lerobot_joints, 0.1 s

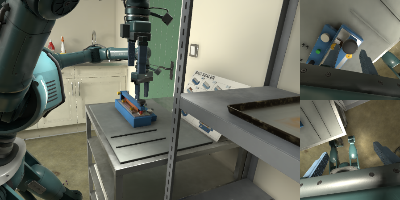R joints 152 35 -120 97 -42 97 -129, 379 -173 383, 0 0 -100, 0 -100 0, 110. L joints 97 38 -88 89 -85 96 -8, 508 183 174, 1 -1 -100, -86 -50 0, 49. Torso joints 360. Base. Camera 224 -765 481, 31 90 -31, 95 -31 5
{"right_j1.pos": 152.0, "right_j2.pos": 35.5, "right_j3.pos": -120.1, "right_j4.pos": 97.2, "right_j5.pos": -41.9, "right_j6.pos": 96.6, "right_j7.pos": -129.0, "right_grip.pos": 100, "left_j1.pos": 96.8, "left_j2.pos": 38.2, "left_j3.pos": -87.6, "left_j4.pos": 89.1, "left_j5.pos": -84.8, "left_j6.pos": 95.9, "left_j7.pos": -8.4, "left_grip.pos": 44, "t1.pos": 359.9, "forward.pos": 0.0, "left.pos": 0.0, "turn_left.pos": 0.0}

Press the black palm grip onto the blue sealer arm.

{"right_j1.pos": 152.0, "right_j2.pos": 35.4, "right_j3.pos": -120.1, "right_j4.pos": 97.2, "right_j5.pos": -41.9, "right_j6.pos": 96.6, "right_j7.pos": -129.0, "right_grip.pos": 100, "left_j1.pos": 99.1, "left_j2.pos": 39.9, "left_j3.pos": -86.2, "left_j4.pos": 91.5, "left_j5.pos": -82.7, "left_j6.pos": 98.8, "left_j7.pos": -7.4, "left_grip.pos": 44, "t1.pos": 359.9, "forward.pos": 0.0, "left.pos": 0.0, "turn_left.pos": 0.0}
